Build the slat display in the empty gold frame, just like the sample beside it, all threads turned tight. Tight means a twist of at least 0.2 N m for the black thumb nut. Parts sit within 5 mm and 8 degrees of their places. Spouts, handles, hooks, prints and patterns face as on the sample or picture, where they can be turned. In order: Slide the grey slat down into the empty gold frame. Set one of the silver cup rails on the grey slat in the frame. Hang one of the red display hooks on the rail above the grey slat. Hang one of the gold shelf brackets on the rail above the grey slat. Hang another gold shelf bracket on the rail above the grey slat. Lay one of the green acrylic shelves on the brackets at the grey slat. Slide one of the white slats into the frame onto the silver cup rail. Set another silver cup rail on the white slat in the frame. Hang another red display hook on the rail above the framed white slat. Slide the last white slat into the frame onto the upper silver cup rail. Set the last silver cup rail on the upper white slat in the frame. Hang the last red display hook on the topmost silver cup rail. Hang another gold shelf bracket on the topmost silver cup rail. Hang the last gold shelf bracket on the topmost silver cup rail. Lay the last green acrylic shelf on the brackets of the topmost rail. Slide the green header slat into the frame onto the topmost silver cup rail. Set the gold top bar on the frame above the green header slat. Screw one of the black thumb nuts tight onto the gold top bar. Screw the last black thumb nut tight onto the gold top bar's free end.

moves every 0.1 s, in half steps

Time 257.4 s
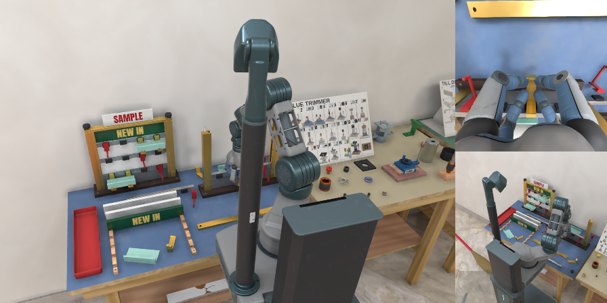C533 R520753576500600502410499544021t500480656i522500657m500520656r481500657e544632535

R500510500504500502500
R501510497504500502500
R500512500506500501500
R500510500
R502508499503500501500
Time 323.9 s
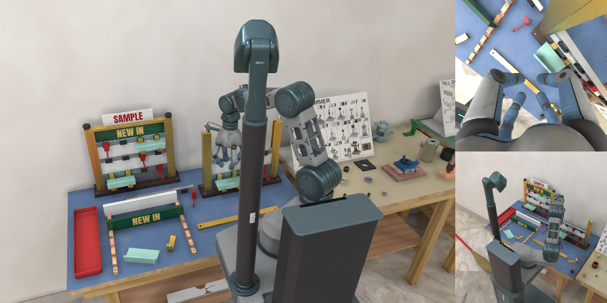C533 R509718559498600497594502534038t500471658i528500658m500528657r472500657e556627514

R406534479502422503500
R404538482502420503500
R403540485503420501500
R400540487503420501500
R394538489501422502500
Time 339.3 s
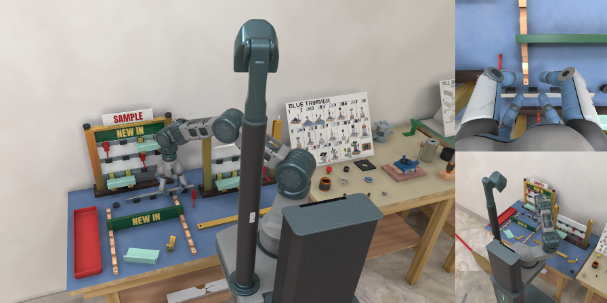C533 R447755562499600503411498545048t500466657i533500657m500534657r466500657e506660529

R434544546e440564528
R451532538e454548521
R468520527504498502500
R481510519
R492506510
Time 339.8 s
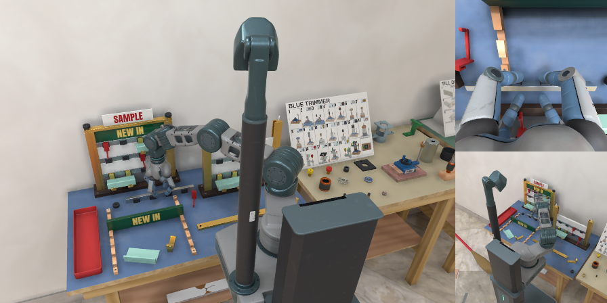C533 R435763570499600504410497544048t500466657i533500657m500534657r466500657e495672534

R496502505
hold
hold
hold
R500508504
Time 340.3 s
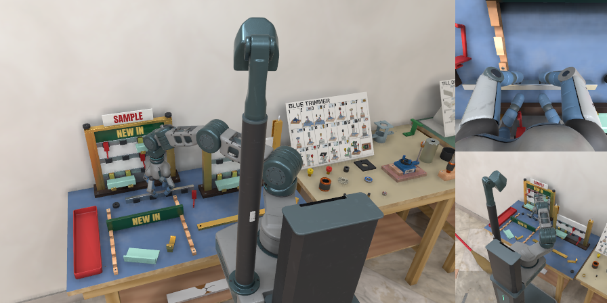C533 R435763571498600505410496544048t500466657i533500657m500534657r466500657e495672534

R501516509
R499524510
R499528506
R499524503
R499516503500500500500
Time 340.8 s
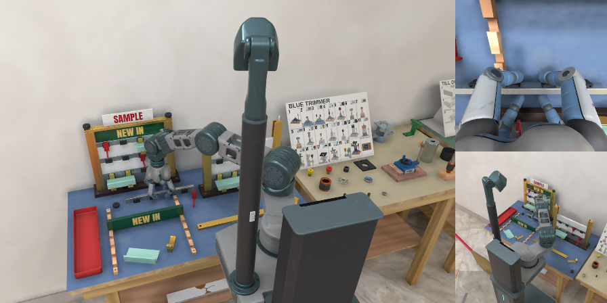C533 R435769572498600505410496544048t500466657i533500657m500534657r466500657e493676535

R500508500
hold
hold
Rt500505500i494500500m500494500r505500500
Rt500511500i488500500m500488500r512500500
Rt500509500i492500500m500491500r509500500
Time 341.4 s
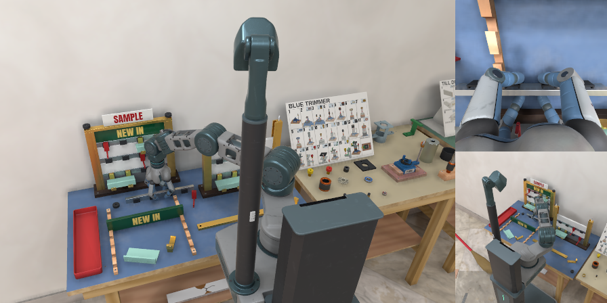C533 R435770572498600505410497544040t500471657i529500657m500530658r470500657e493677535

Rt500507498i489500496m500489496r511500496
Rt500512493i479500489m500479489r520500489
Rt500516491i472500484m500472484r528500484
Rt500515491i471500483m500472483r528500483
Rt500509495r526500485
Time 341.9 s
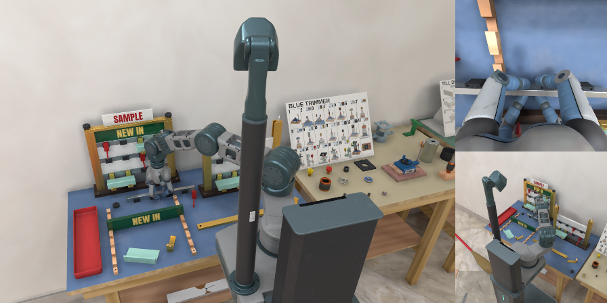C533 R435771572498600505410497544021t500484652i524500656m500524656r477500655e493677535

Rt500505498i475500486m500475486r523500487
hold
hold
hold
hold
R500496500
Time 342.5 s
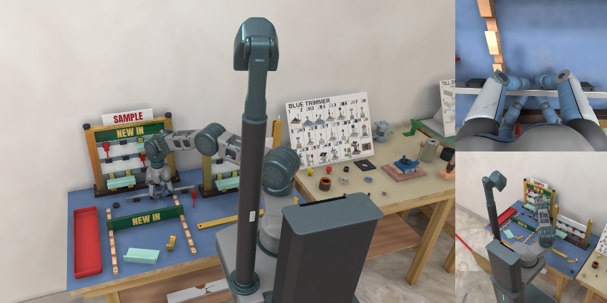C533 R435770572499600505410497544021t500484652i524500656m500524656r478500655e493677535

hold
hold
hold
R502482499
R506462494
R515436479
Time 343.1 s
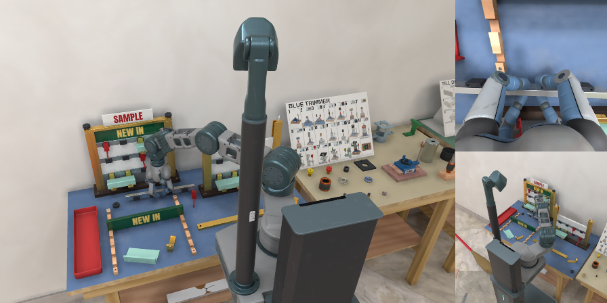C533 R435767572498600505410497544021t500484652i524500656m500524656r478500655e494674535

R522416463500498500500t500506497i473501485m500473485r525501486e537442477
R531402455499498498500t500509495i470501481m500470481r529501482e543436471
R535402454497498499500t500511493i466501478m500467478r532501479
R542404455497498499500t500512493i465501477m500465477r533501478
R549404458497496499500i465501477r533501478
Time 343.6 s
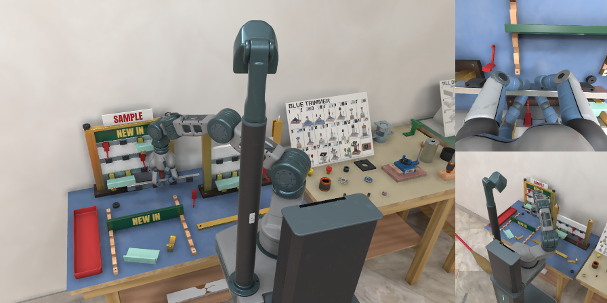C533 R443743561498600504410497543019t500484652i513500651m500523655r478500655e506657527

R554408459i478500485r533501478
R559412463496498498500r533501478
R568416465496498498500r533501478
R574420468497496499500r533501478
R582426472497496499500r533502478
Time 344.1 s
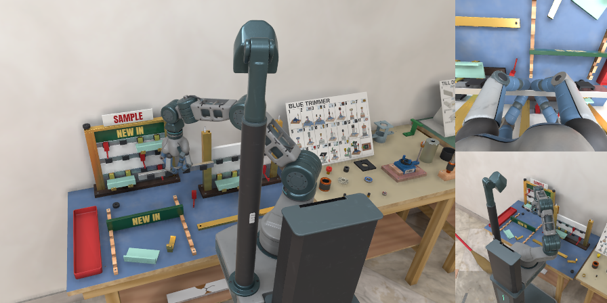C533 R460721551498600503408497540019t500484652i513500651m500523655r478500655e525640519

R586430479496496500500r533502478e580462473
R589434491r533502478
R593434501497498499500r533502478
R592440515496496498500t500511494r533502478
R590444531r533502478
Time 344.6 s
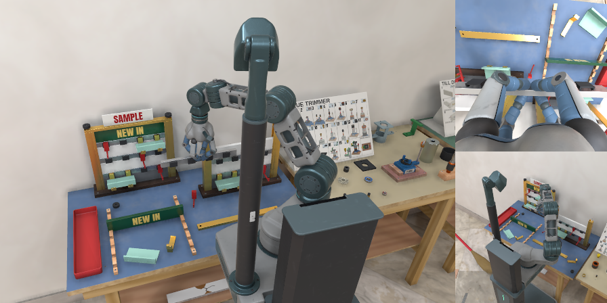C533 R481705549497600501408497538019t500484652i513500651m500523655r478500655e546629512

R591450547r533502478
R587454556i478501484m499466478r533502478
R581462565i478501484m499466478r533502478
R577466574i478501484m499466478r533502478
R573470579i478501484m499466478r533502478e522512531
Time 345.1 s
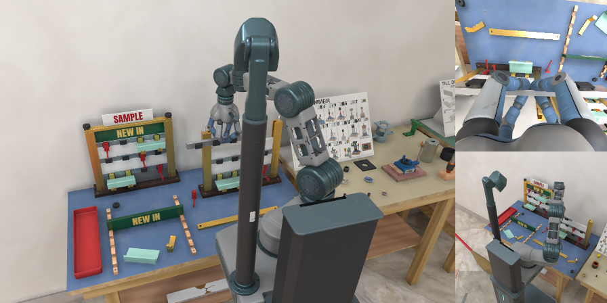C533 R506692565498600499407498537019t500484652i513500651m500523655r478500655e558626514

R570476581501500497500i478501484m499466478r533502478e513518536
R562482584501502497500i478501484m499466478r533502478
R553486585501504497500i478501484m499466478r533502478
R539496577501504497500i478501484m499466478r533502478
R524500565502504499500i478501484m499466478r533502478
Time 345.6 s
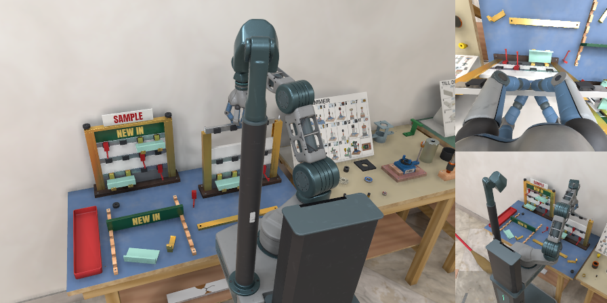C533 R521689585499600499408500538019t500484652i513500651m500523655r478500655e559630526

R513500544502504499500i478501483m499466477r533502477
R504500526502504499500i478501483m499466477r533502477
R500500512i478501483m498466477r533502477
R499498506i478501484m498466478r533502478
Ri478501484m498466478r533503478
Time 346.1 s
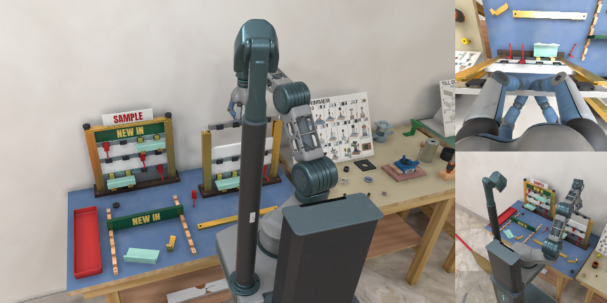C533 R524690593500600500409500541019t500484652i513500651m500523655r478500655e558633531

Ri477501483m498466477r533503477
Ri477501483m498466477r533503477
Ri477501483m498466477r533503477
Ri477501483m498466477r533503477
Ri477501483m498466478r533503478
Ri477502483m498466478r533503478
Rt500510495i477502483m498466478r533503478
Ri477502483m498466478r533503478
R502500499i477502483m498466477r533503477
Ri477502483m498466478r533503477
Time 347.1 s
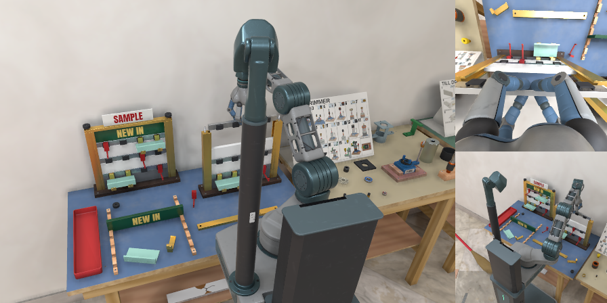C533 R523690593500600500409500541020t500484652i513500651m500523655r478500655e558634531

Ri477502483m498466478r533503477
R499498498i477502483m498466478r533503477
Ri477502483m498466477r533503477
R500500500i477502483m498466478r533503477
R502504499500502500500i477502483m497466478r533503477
R502506499i477502483m497466478r533503477
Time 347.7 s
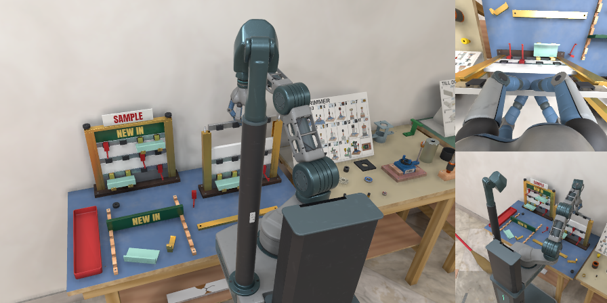C533 R524691593500600500409500541020t500484652i513500651m500523655r478500655e559634531

R502508499i477502483m497466478r533503477
R502508499i477502483m497466478r534503477
R500510500i477502483m497466478r534503477
R500508500i477502483m497466478r534503477
R499508498i477502483m497466478r534503477
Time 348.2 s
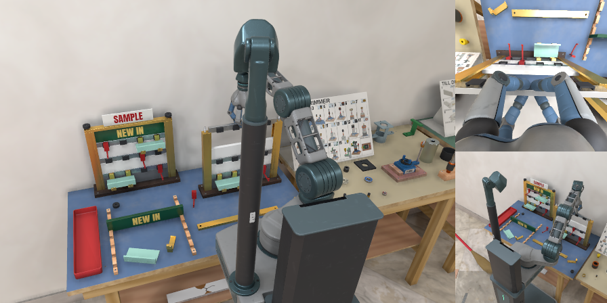C533 R524693593500600500409500542020t500484652i513500651m500523655r478500655e559637531

R502508499i477502483m497466478r534503477
R502510499i477502483m497466478r534503477
R500508500t499510495i477502483m497466478r534503477
Rt499510495i477502483m497466478r534503477
Ri477502483m497466478r534503477
